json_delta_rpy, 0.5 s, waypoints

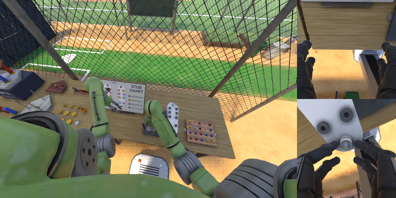R 336 50 195, -13 5 -99, -42 -91 1, 28, tips 18 -22 146, 18 22 146, -18 22 147, -18 -21 146. L 397 352 286, 0 0 -100, 0 -100 0, 126, tips 18 74 147, 18 -74 147, -18 -74 147, -18 74 147. Base. Camera 103 14 919, 56 10 -82, 18 -98 0

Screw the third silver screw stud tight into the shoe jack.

{"right": {"position": {"x": -1.0, "y": -12.6, "z": -0.3}, "rotation": {"roll": 0.3, "pitch": 0.2, "yaw": 45.4}, "grip": 0.13, "thumb": {"thumb_x": 0.0, "thumb_y": 5.6, "thumb_z": 0.1}, "index": {"index_x": 0.0, "index_y": -6.6, "index_z": 0.0}, "middle": {"middle_x": 0.0, "middle_y": -8.5, "middle_z": 0.0}, "ring": {"ring_x": 0.0, "ring_y": 8.3, "ring_z": 0.1}}, "left": {"position": {"x": -0.1, "y": 0.0, "z": 0.1}, "rotation": {"roll": 0.0, "pitch": -0.1, "yaw": 0.0}}, "base": {"forward": -0.1, "left": -0.1, "turn_left": 0.0}}
